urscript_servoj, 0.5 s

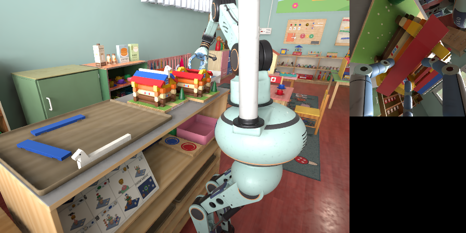R joints 52 49 63 27 95 -156, 379 -358 975, 0 60 -80, -11 80 59, 66, tips 0 -41 146, 36 21 146, -35 21 146. Torso joints 265. Base. Camera -218 783 1197, 51 -76 -40, -83 -56 1
servoj([0.9111, 0.8526, 1.0926, 0.4738, 1.6528, -2.7154])
rq_move(136)
set_thumb([0.000, -0.041, 0.146])
set_index([0.036, 0.021, 0.146])
set_middle([-0.035, 0.021, 0.146])
set_torso([0.265])
set_base([0.000, 0.000, 0.0000])

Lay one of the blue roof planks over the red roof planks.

servoj([0.9134, 0.7558, 1.0820, 0.3994, 1.6246, -2.6770])
rq_move(137)
set_thumb([0.000, -0.042, 0.146])
